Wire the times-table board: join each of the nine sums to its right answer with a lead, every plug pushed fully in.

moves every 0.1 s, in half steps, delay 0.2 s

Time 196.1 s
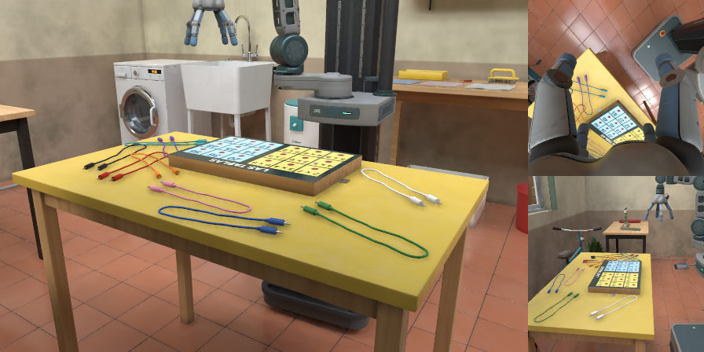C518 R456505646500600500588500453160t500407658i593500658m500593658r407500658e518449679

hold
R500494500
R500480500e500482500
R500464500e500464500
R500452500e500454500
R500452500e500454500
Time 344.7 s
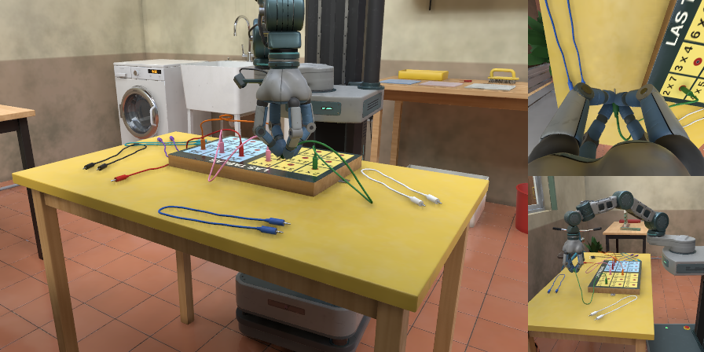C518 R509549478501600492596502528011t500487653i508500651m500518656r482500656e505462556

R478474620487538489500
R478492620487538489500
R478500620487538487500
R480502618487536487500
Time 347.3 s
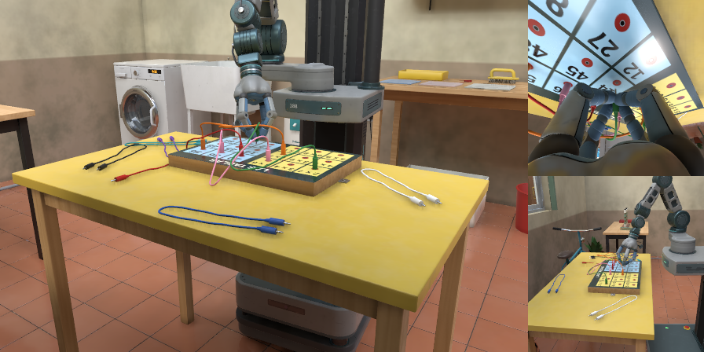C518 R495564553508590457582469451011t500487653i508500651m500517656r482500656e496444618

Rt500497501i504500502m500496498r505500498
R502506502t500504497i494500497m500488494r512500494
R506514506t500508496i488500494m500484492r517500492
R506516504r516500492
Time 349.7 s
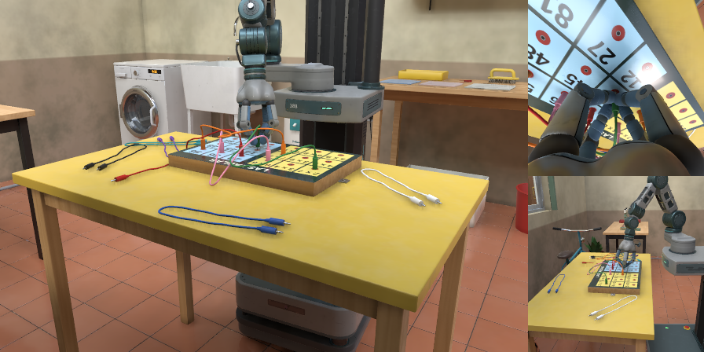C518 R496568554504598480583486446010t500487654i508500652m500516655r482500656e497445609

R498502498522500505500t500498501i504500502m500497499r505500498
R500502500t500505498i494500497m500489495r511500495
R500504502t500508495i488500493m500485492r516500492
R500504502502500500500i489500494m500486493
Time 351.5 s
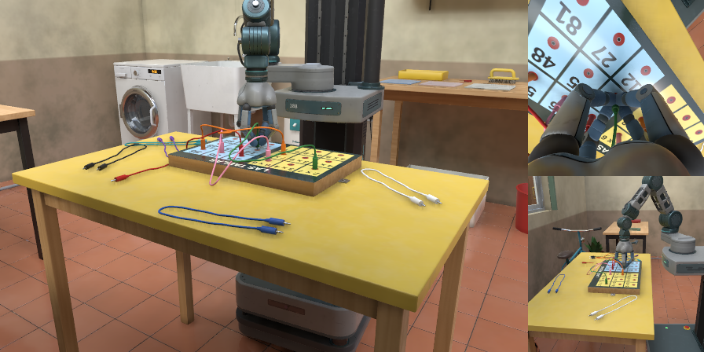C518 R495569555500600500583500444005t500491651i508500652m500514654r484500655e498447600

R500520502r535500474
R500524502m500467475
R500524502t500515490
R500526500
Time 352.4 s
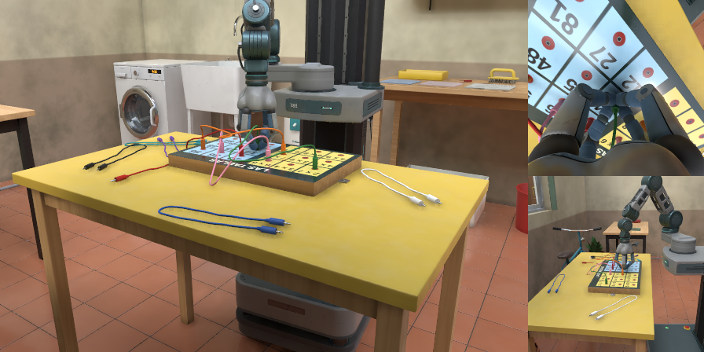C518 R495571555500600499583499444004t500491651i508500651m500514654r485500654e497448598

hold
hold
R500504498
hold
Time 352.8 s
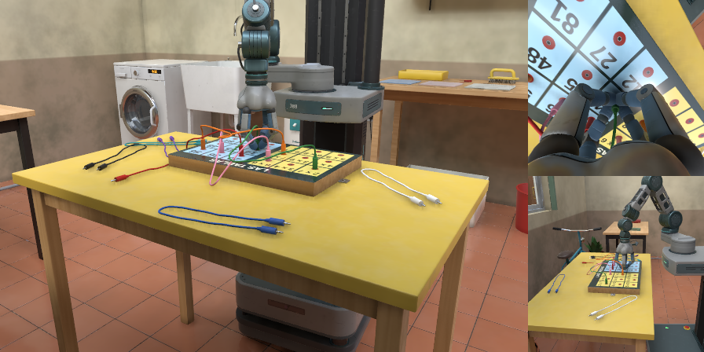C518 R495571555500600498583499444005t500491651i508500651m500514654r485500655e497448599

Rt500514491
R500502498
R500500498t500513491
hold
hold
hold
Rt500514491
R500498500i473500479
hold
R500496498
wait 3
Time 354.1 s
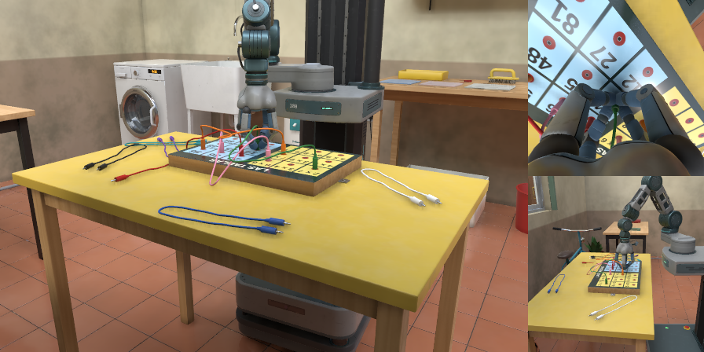C518 R495571555500600499583499444005t500490651i509500652m500514654r484500655e497448599

Rt500511493i479500484m500474482r528500481
R500498500t500504498i493500496m500490495r510500495
Rt500499500i501500500m500501500r499500500
Rt500497500i503500500m500503500r497500500
R500500498t500497500i503500500m500503500r497500500
R500500498
R500496500t500499500i501500500
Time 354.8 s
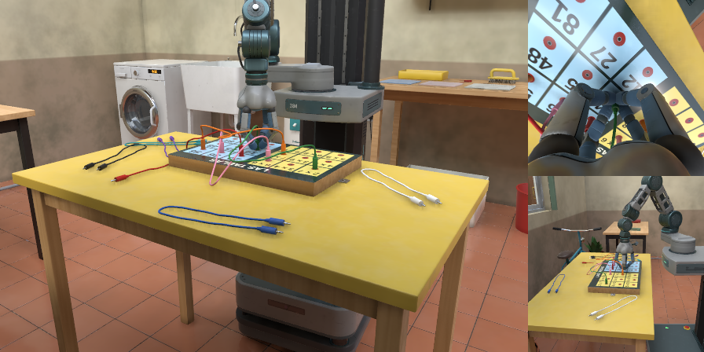C518 R495571555500600499583499444009t500489652i510500652m500517655r482500656e497448599

R500492502
R500484502t500497501i505500501m500502500r498500500
R500476500t500493503i508500503m500504501r496500501
R500474500t500491505i510500504m500505502
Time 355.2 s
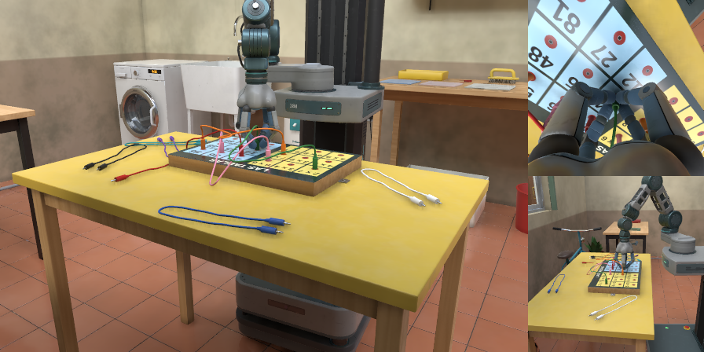C518 R495570554500600499583499444013t500487652i513500652m500519655r480500655e497447599

R500474500t500492504i508500504m500505502r496500502
R498452500t500495503i506500503
R498426500t500497501
R500412500
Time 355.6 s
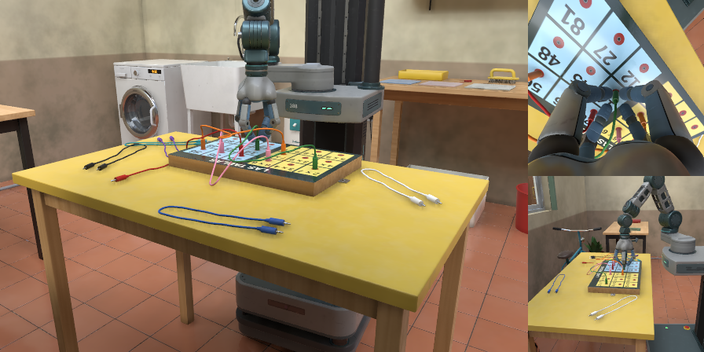C518 R495565554500600499583499444026t500478656i522500656m500523656r477500656e498445603

R502416500
R500442498t500499500i501500500
R500468500
hold
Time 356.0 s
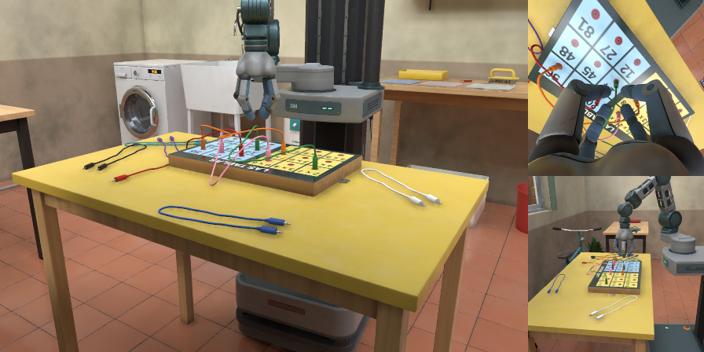C518 R495548555500600498583499444030t500475657i525500657m500525657r475500658e498440614

R500496498
hold
R500500500
B501500500
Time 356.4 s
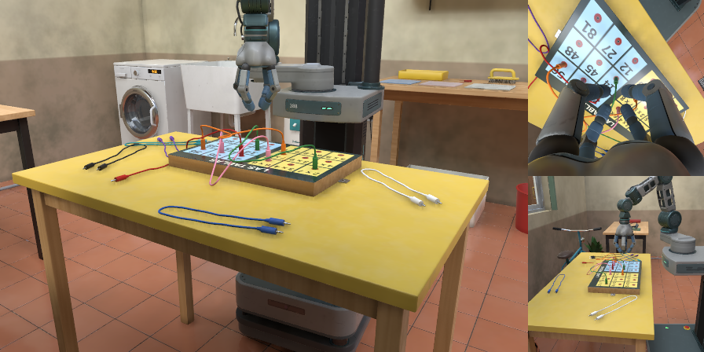C518 R495543555500600499583499444031t500475657i525500657m500525657r475500658e498439616

B509500500
B525500500
B539500500
R498502494502500498500 B547500500
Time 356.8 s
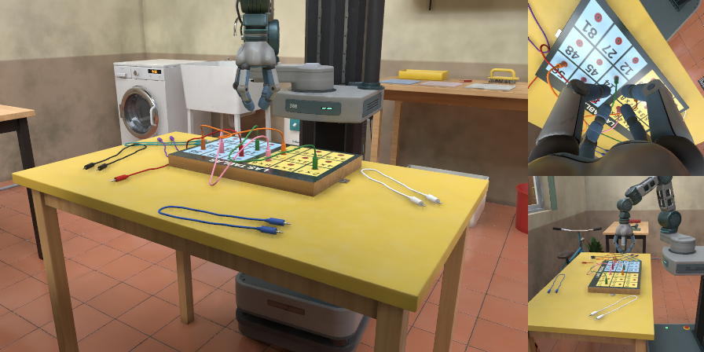C518 R495543554500600499583499444031t500475657i525500657m500525657r475500658e497439615

B547500500
R500500500 B540500500
B526500500
hold
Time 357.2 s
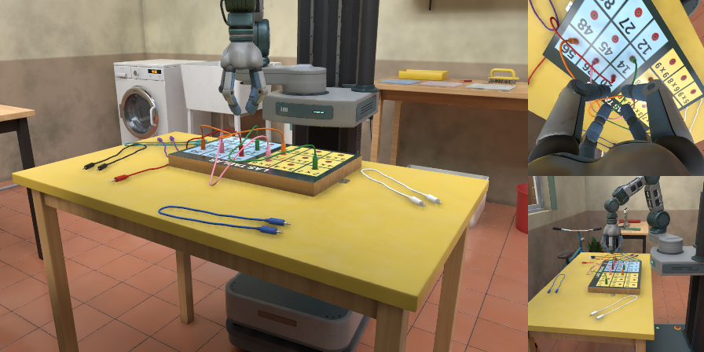C518 R486543536501600499583499444031t500475657i525500657m500525657r475500658e489439598

hold
hold
hold
hold
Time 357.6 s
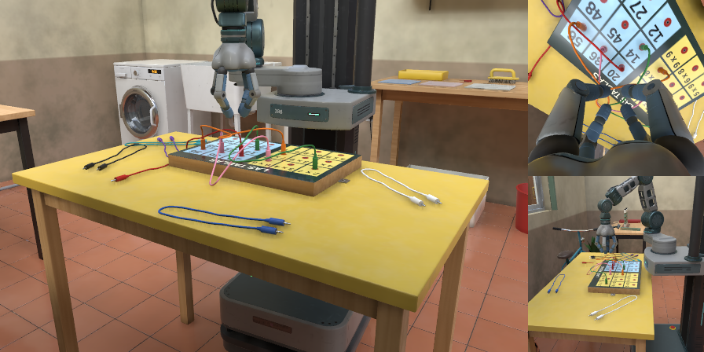C518 R483543531501600499583499444031t500475657i525500657m500525657r475500658e485439591

hold
R501500492500504500500
R505500478500512502500
R511500449500530502500
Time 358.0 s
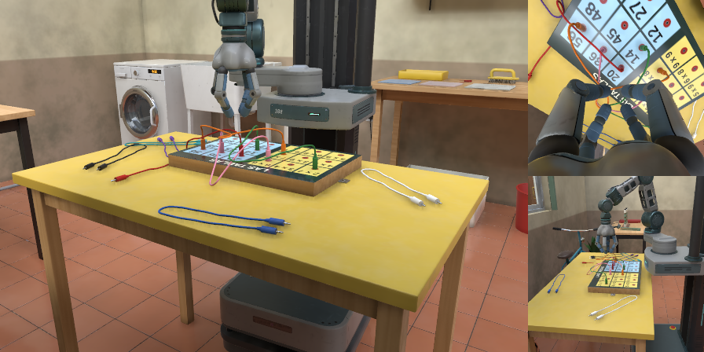C518 R483543531501600499583499444031t500475657i525500657m500525657r475500658e486439592

R515500419500548500500
R519500394500560500500
R522500380500568500500
R524500376500570500500
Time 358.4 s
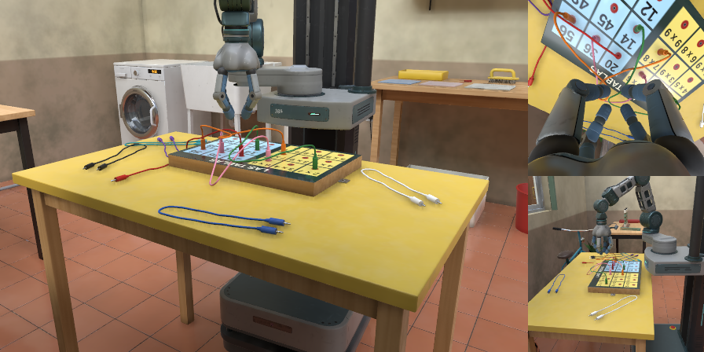C518 R485543520500600499570500428031t500475657i525500657m500525657r475500658e486441583

R522502374498572500500
R521508372498572500500
R521518372498572500500
R521538372498570500500e518564386
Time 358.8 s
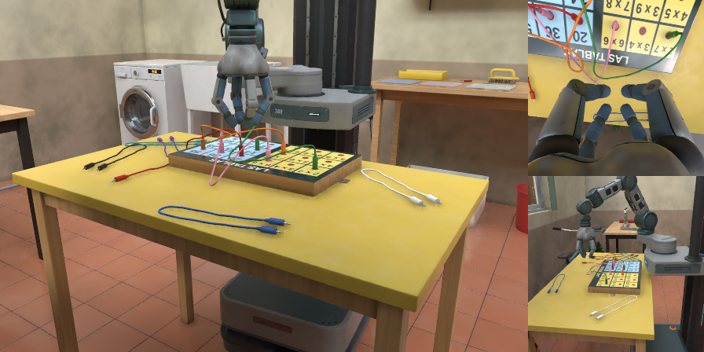C518 R489543494500600500526500403031t500475657i525500657m500525657r475500658e488448560

R519558372498570500500
R516572375498570500500
R516578381498566500500
R512576409498550500500
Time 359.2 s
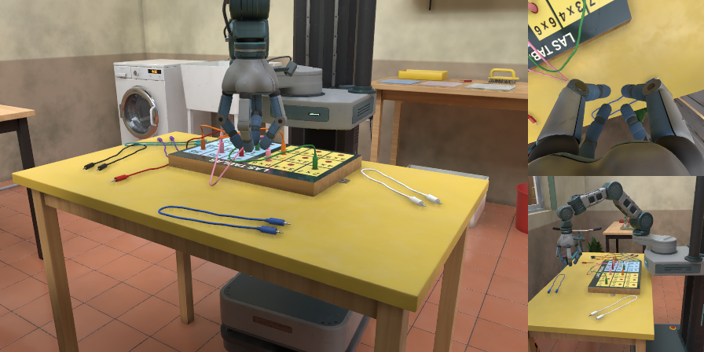C518 R494551467500600501474501403031t500475657i525500657m500525657r475500658e492461534

R506564441496532500500
R502540472496516500500
R499520490
R498508498
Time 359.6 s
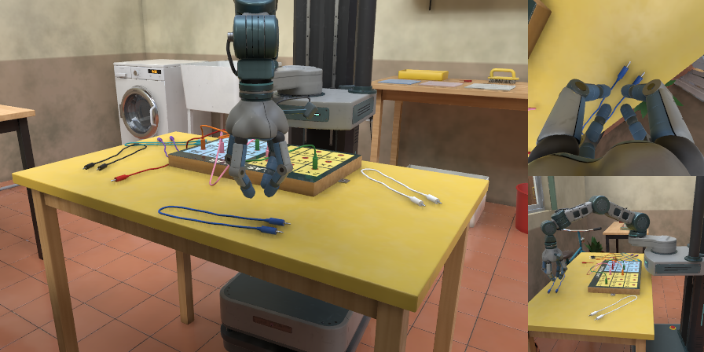C518 R497566448500600501440501420031t500475657i525500657m500525657r475500658e496477515

R500504500
hold
hold
hold
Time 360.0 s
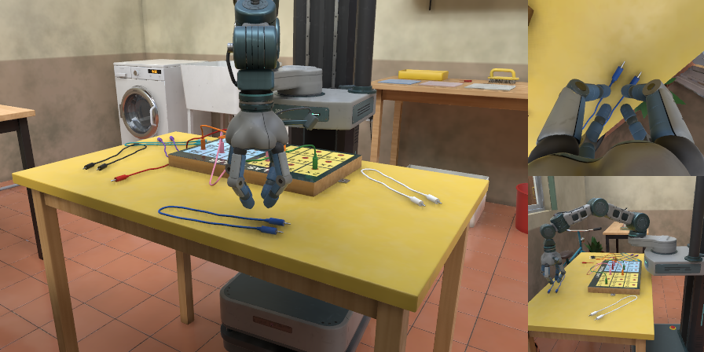C518 R497569446500600500439500421031t500475657i525500657m500525657r475500658e497479514

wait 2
R506502502500502500500
R516506503
R532512504500502502500
R544518505
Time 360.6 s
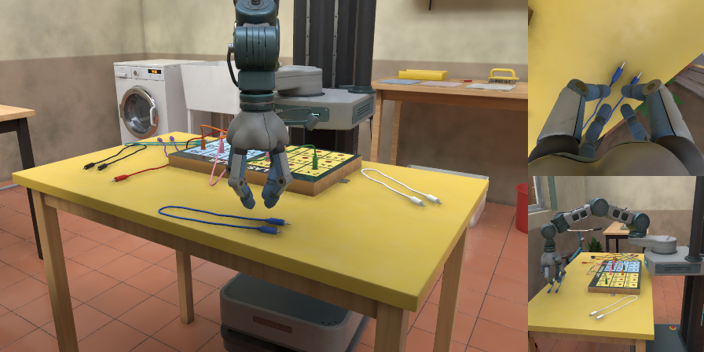C518 R497569446500600500438500421031t500475657i525500657m500525657r475500658e497479514

R540524505500502500500
R524528502
R508526501
R502520502
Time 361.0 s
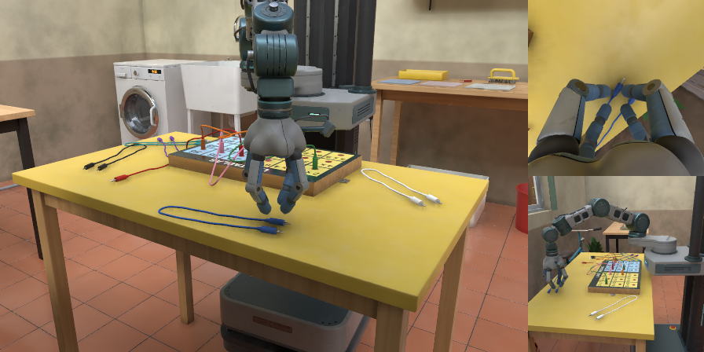C518 R505573447499600500437500422031t500475657i525500657m500525657r475500658e501479513

R500514500
R500510500
R500510500
R500510500t500504500i495500500m500496500r505500500
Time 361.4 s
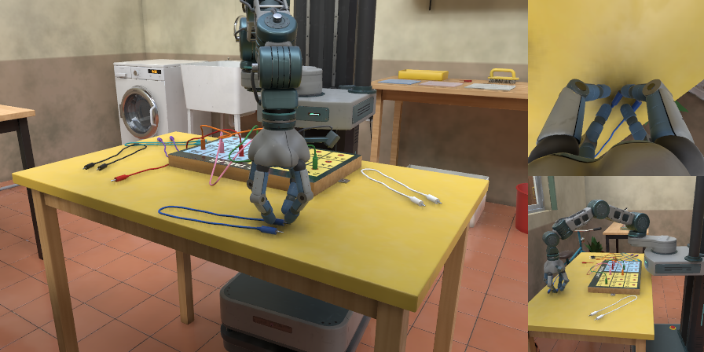C518 R506578448500600500437500422031t500475657i525500657m500525657r475500658e502481512

Re498508502
Rt500504500i495500500r505500500
Rt500504500i495500500m500496500r500500499
R500498500t500504500i499500500m500496500r499500500
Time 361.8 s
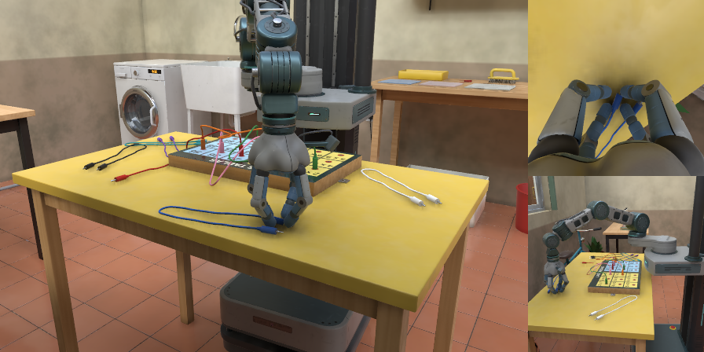C518 R506579447500600500437500422026t500477657i523500658m500522657r478500658e502482512

R500496500t500504500i501500500m500496500
Rt500501500i497500499m500498499r504500499
R500492500t500503498i491500496m500493496r510500496
R500486500t500507496i484500493m500487493r516500493
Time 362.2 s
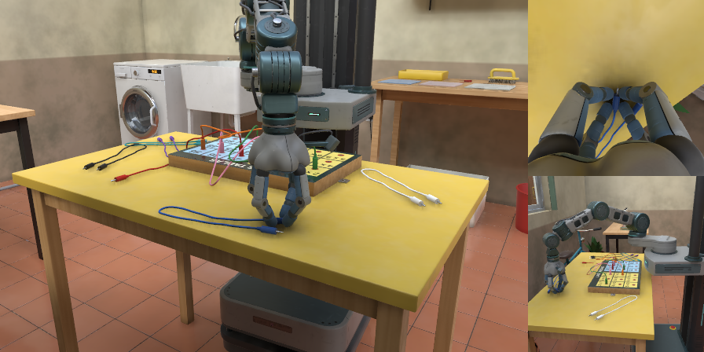C518 R506579447500600500437500422018t500482657i520500658m500519657r478500658e502482512

R500482500t500509495i483500491m500484492r518500491
R500482502i488500494m500485492r517500491
R500480500t500503498i493500496r518500490
R500480500t500504498i492500495r510500495
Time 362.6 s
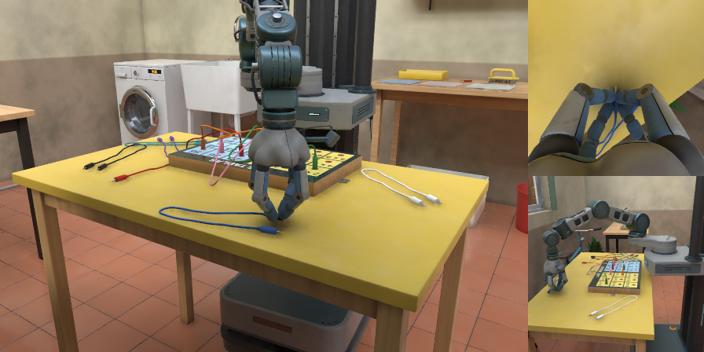C518 R506577448500600500437500422010t500487654i511500654m500516656r482500657e502481513

Ri491500496
Rt500494503i506500503m500504502r494500503
R500500500t500499501i499500500m500497499r501500500
Rt500504498i492500496m500490495r508500496
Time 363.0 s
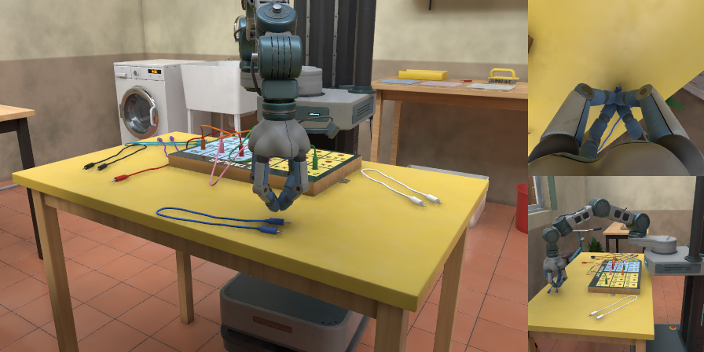C518 R506573448500600500437500422005t500488654i509500653m500512654r490500653e502479514

Rt500510495i484500491m500483491r515500491
R498504500t500517489i474500482m500473481r525500482
R500508500t500495502i506500503m500505502r494500503
R500518500t500495503i505500503m500503502r495500503
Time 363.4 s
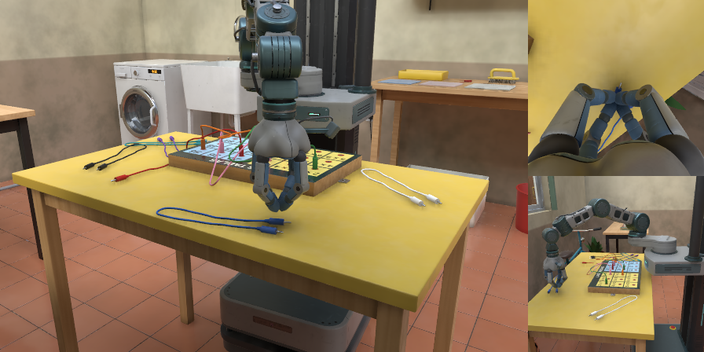C518 R506573448500600500437500422004t500488654i509500653m500511654r490500653e502479514

R500524500500498500500m500504502
R500522500t500495502i506500502m500504501r494500502
R500514500t500491501i512500502m500510502r489500502
R500508500t500488501i515500502m500514502r485500502
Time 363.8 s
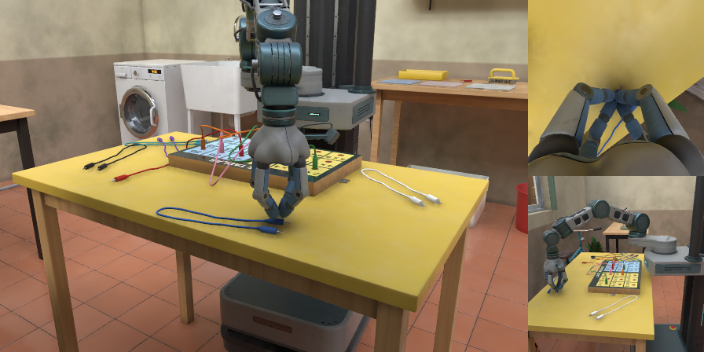C518 R506577448500600500438500422012t500484656i513500656m500514656r487500655e502481513

Ri514500501
Ri511500501
Ri504500500m500503500
R498490500
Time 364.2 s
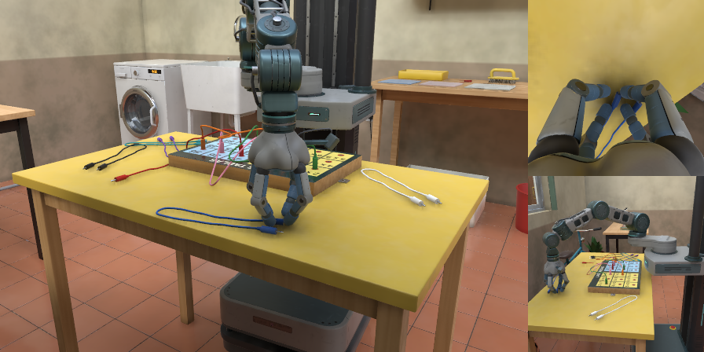C518 R506579447500600500438500422034t500473658i525500657m500526658r474500657e502482512

R492478501i499500500
R474462498
R456452495t500503500i496500500m500497500r503500500
R456464495t500508497i488500496m500488496r512500496
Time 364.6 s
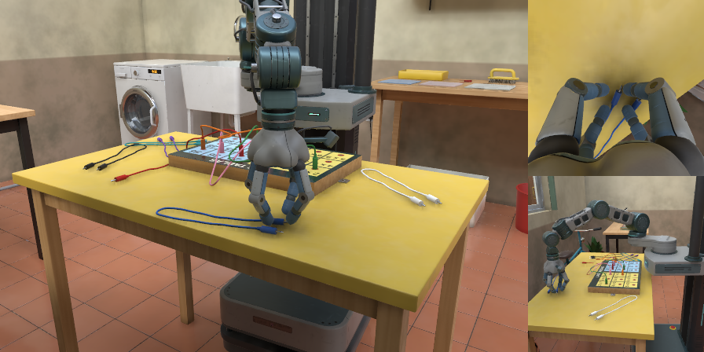C518 R506576447500600500438500422039t500471658i530500658m500529658r471500658e501481513

R470482496t500503500i497500500m500497500r503500500
R484494499t500510496i485500493m500484493r515500493
R490498499t500498502i503500502m500503502r496500502
Rt500497501r496500502
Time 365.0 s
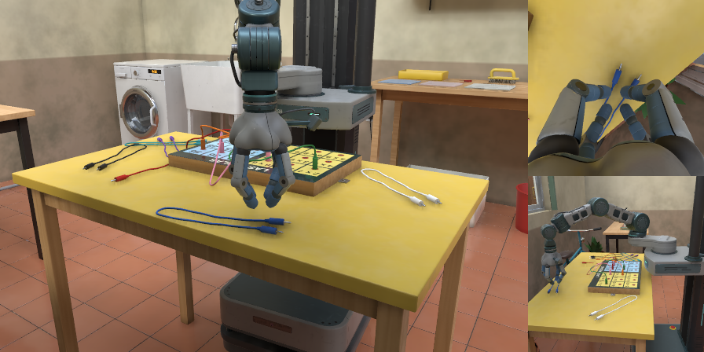C518 R498569447500600500438500422026t500477656i522500656m500522656r478500656e497478514

Rm500508503
hold
hold
Ri501500500
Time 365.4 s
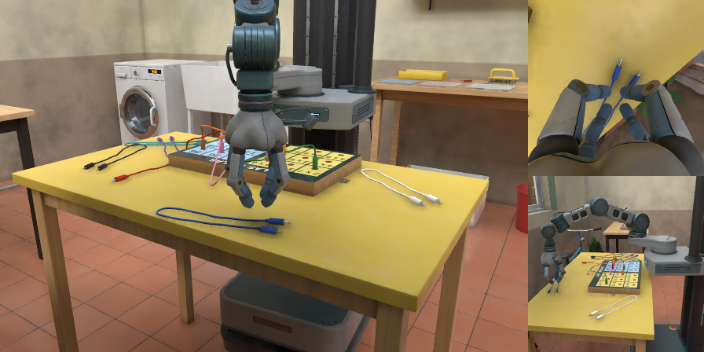C518 R496569446500600500438500422030t500475657i524500657m500524657r476500657e497478514

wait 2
R506502502500498500500
R516506503500492500500
R534512506500484500500e514508501
R547518509500480500500
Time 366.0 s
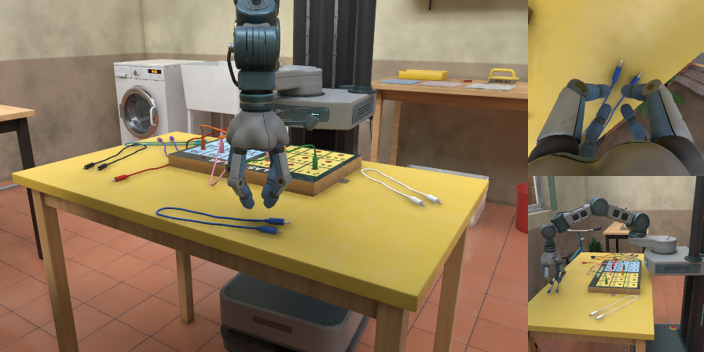C518 R497569447500600500439500421032t500474657i525500658m500525657r475500658e497478514

R541524507500484500500
R526528504500490500500
R510526501500494500500
R504520502
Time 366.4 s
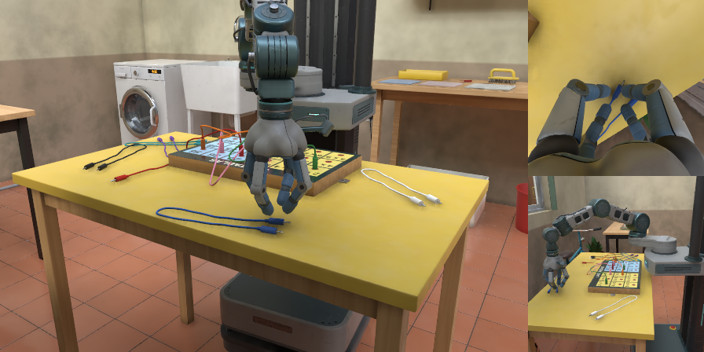C518 R505574448500600500449500414032t500474657i525500658m500525657r475500658e501479514

R500514500
R500512500
R500510500
R500510500t500505500i495500500m500496500r505500500
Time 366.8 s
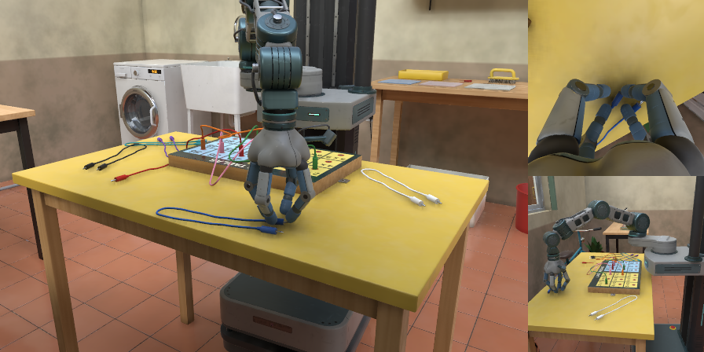C518 R506578448500600500450500413032t500474657i525500658m500525657r475500658e502481513

hold
Rt500505500i495500500m500496500r505500500
R500498500t500505500i498500500m500496500r506500500
Rt500505500i501500500m500495500r501500500
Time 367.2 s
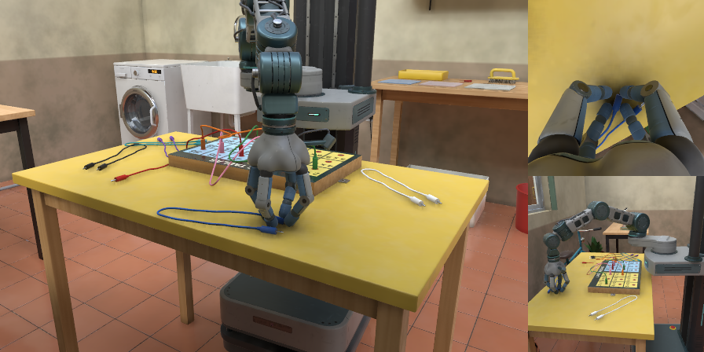C518 R506579448500600500450500413025t500478657i522500658m500522657r478500658e502483513

R500496500t500501499i496500498m500497498r503500498
R500494500t500503498i490500496m500492496r509500495
R500492500t500506496i484500493m500487493r516500492
R500488500t500509495i482500491m500484491r518500490
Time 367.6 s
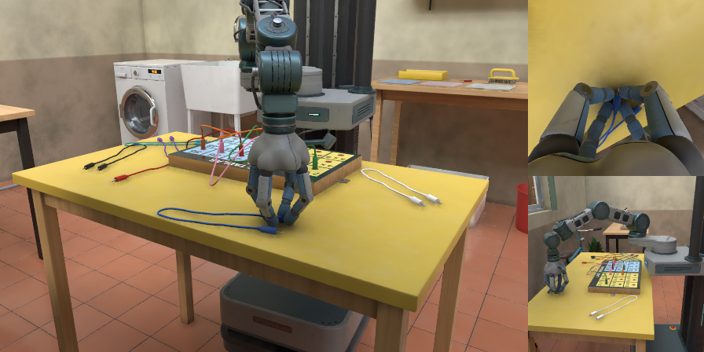C518 R506579448500600500450500413018t500482657i521500657m500520657r480500658e502482513

R500484500i487500493m500485492r517500491
R500482502t500503498i493500496m500485492r518500490
R500480500m500486493r517500492
R500480500
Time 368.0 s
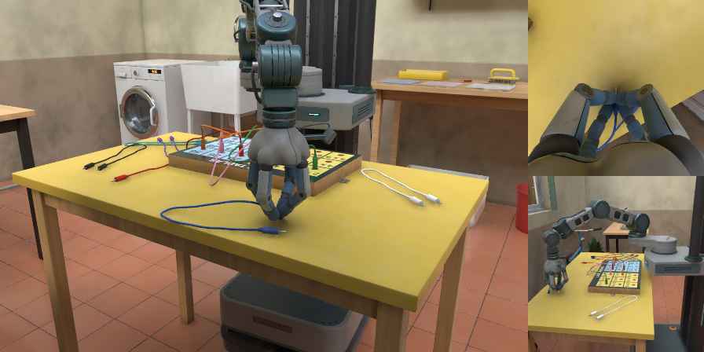C518 R506576448500600500450500413010t500488653i509500652m500517656r482500657e502481513

R500488500r516500492
Ri494500496r516500491
hold
hold
